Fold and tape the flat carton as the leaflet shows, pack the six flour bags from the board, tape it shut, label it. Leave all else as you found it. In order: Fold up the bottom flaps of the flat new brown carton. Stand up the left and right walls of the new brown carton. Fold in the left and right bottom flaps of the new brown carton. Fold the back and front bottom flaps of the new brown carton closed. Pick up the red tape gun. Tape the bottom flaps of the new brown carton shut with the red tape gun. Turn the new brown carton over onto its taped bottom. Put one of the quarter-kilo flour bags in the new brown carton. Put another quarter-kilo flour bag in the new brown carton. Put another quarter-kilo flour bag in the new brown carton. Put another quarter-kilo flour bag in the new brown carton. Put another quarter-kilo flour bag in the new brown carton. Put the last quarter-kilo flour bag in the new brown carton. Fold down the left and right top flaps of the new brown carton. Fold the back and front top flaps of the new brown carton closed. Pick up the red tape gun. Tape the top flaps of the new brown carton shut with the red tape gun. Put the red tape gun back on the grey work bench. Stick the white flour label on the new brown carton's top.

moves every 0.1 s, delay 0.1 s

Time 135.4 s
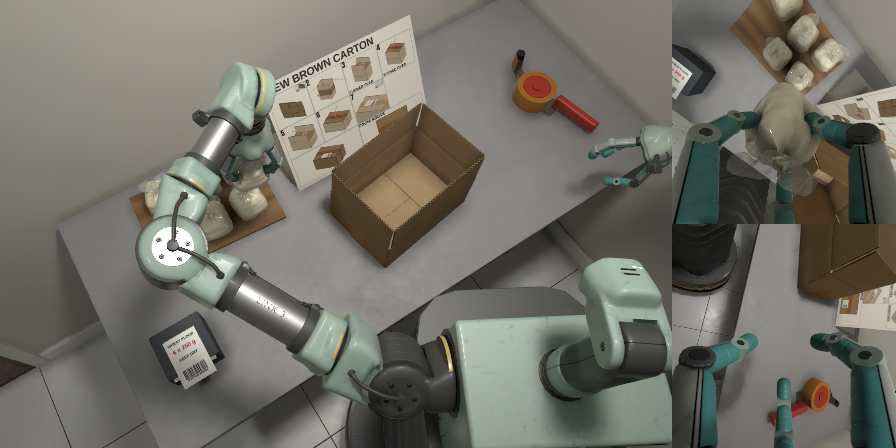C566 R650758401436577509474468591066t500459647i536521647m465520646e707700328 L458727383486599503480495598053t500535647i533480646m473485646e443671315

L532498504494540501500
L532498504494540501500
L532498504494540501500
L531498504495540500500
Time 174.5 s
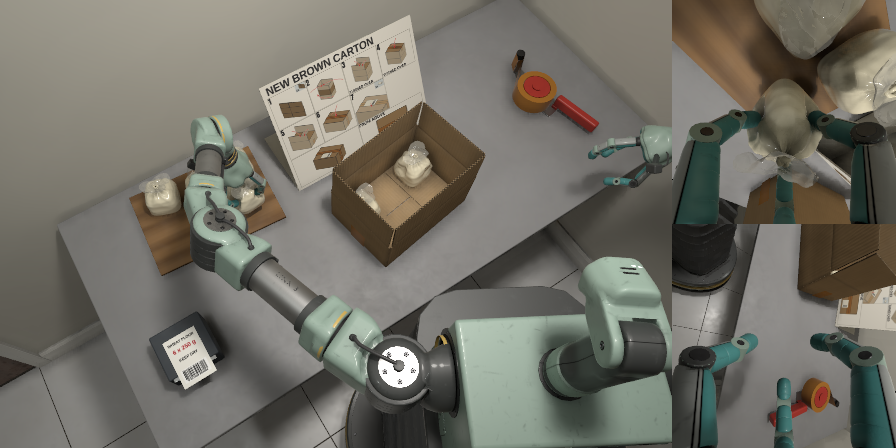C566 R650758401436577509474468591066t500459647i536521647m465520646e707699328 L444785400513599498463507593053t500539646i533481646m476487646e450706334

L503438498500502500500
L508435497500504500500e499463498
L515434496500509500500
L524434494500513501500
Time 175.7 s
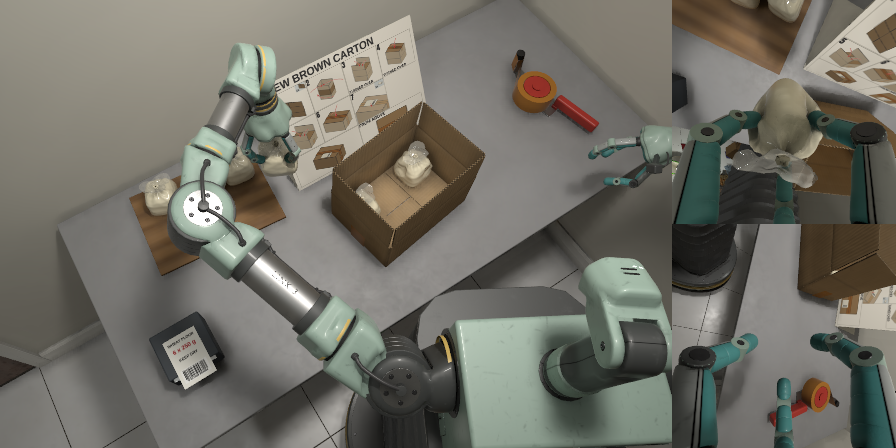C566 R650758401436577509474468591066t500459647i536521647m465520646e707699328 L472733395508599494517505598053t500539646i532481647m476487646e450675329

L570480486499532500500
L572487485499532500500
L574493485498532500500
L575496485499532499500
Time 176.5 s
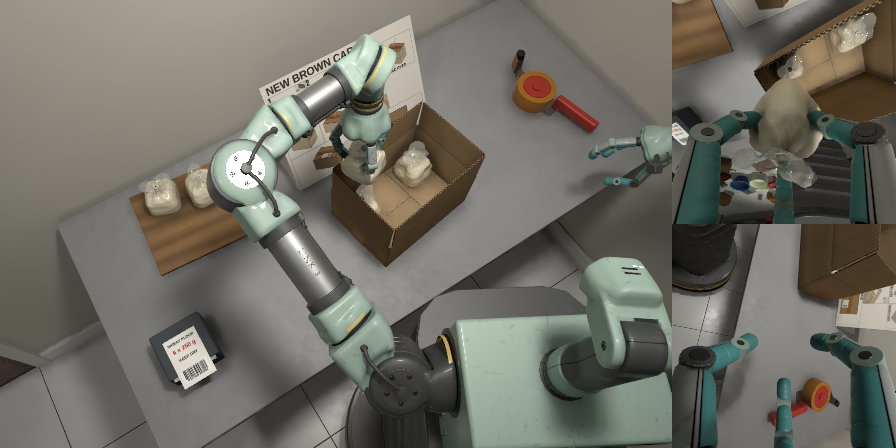C566 R651759401436577509474468591066t500459647i536521647m465520646e707699328 L516726386501599488575507565052t500539646i532481647m477487646e465666341

L551499489499521498500
L538498491499516498500
L523498494
hold
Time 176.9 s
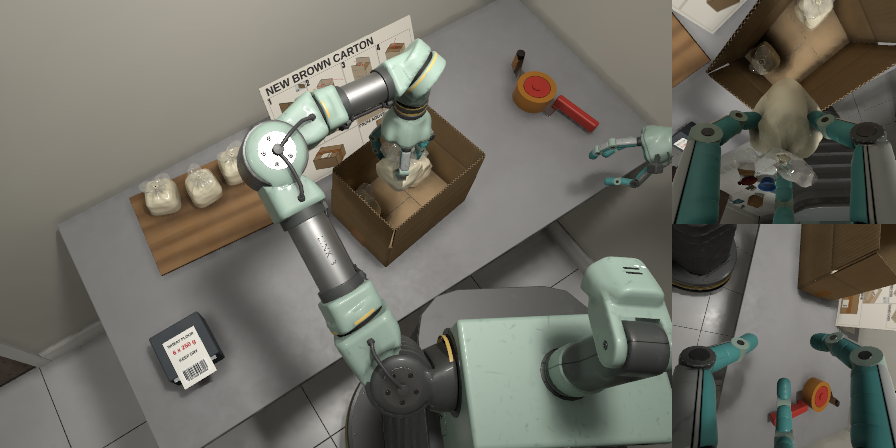C566 R651759401436577509474468591066t500459647i536521647m465520646e707699328 L532727383499599486588507547051t500539646i531481646m477487646e475664348

L503498497500502500500
L500498498
hold
hold
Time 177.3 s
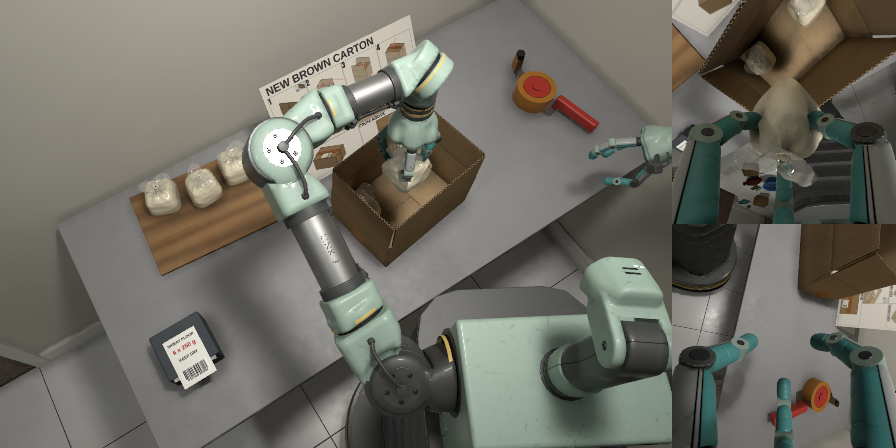C566 R651759401436577509474468591066t500459647i536521647m465520646e707699328 L534727383499599486589507544051t500539646i531481646m477487646e477664349

hold
hold
L498499499
hold
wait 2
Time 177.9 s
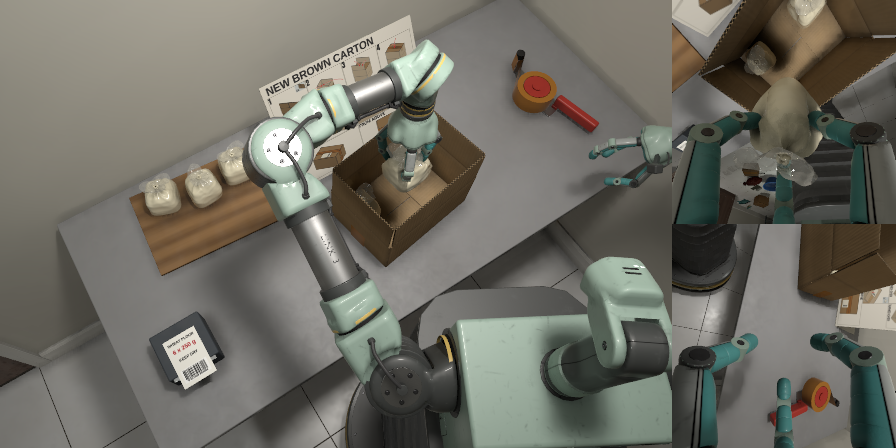C566 R651759401436577509474468591066t500459647i536521647m465520646e707699328 L534727383499599486589507544051t500539646i531481646m478487646e478664349

Li489508497
hold
hold
hold
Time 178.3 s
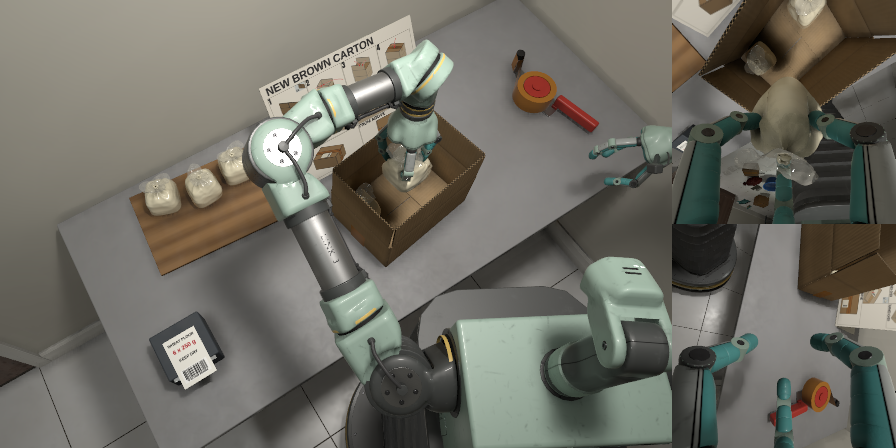C566 R651759401436577509474468591066t500459647i536521647m465520646e707699328 L534727383499599486589507544051t500539646i530481646m478487646e477664349

L498505498
L498513498
L498528497
L498541497
L497555496
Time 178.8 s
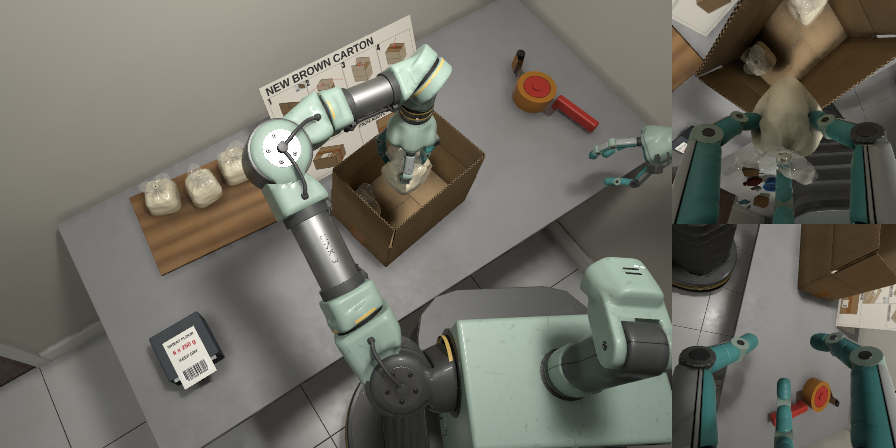C566 R651759401436577509474468591066t500459647i536521647m465520646e707699328 L533730383499599486589508544051t500539647i530481646m478487646e477666350

L497564495e496537511
L496567493
L496566491
L495562489
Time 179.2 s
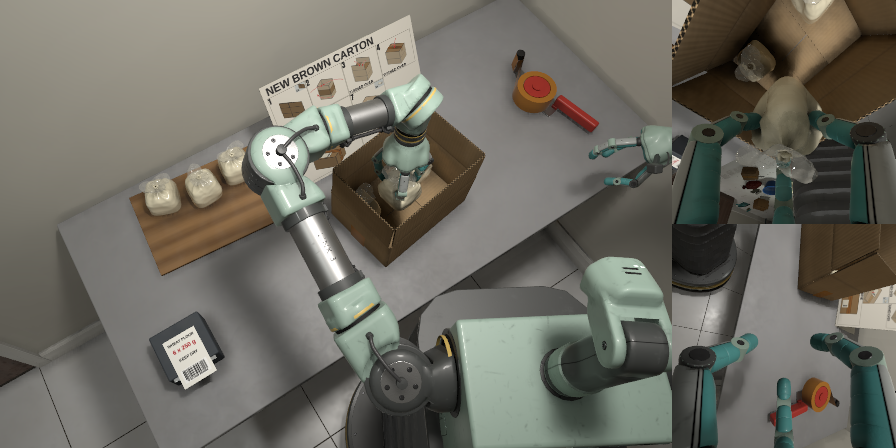C566 R651759401436577509474468591066t500459647i536521647m465520646e707699328 L533749382498599486589508544050t500539647i530481646m478487645e475677353

L495558488
L495554488
L495550488
L496547490
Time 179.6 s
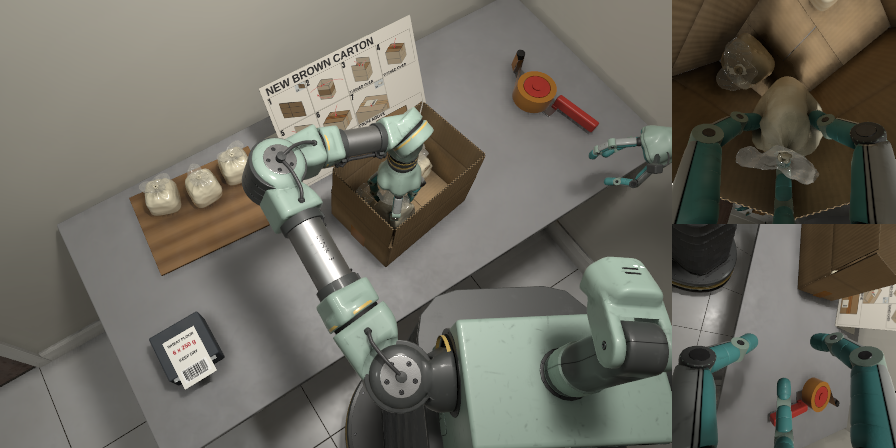C566 R651759401436577509474468591066t500459647i536521647m465520646e707699328 L532768379498599486589508544050t500539647i530481646m479487646e474688354

L496543492
L497540493
L498537495
L498532496
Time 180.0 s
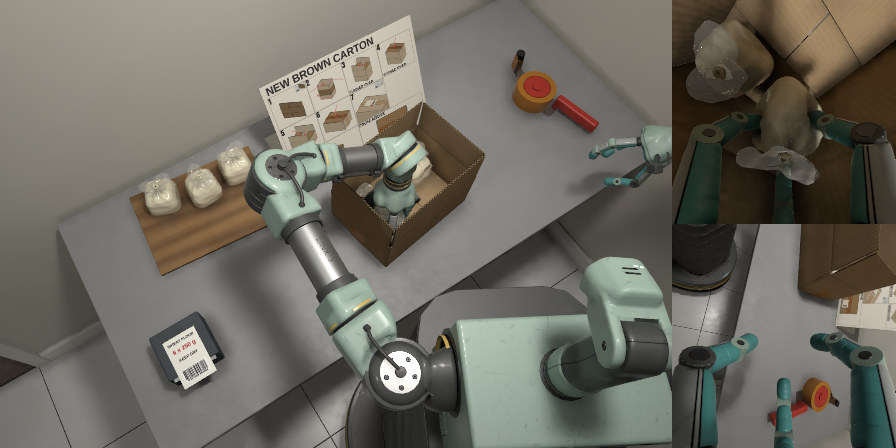C566 R651759401436577509474468591066t500459647i536521647m465520646e707699328 L530782377499599486589508544050t500539647i529481646m479487646e473697355

L499526498
L499519498
L499513499
L499507499
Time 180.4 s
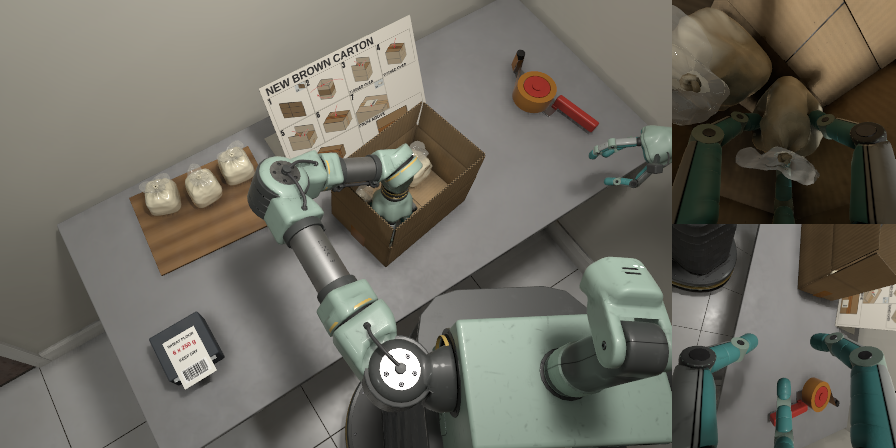C566 R651759401436577509474468591066t500459647i536521647m465520646e707699328 L530792376499599486589508544050t500539647i529481646m478487646e474704355

hold
hold
hold
hold
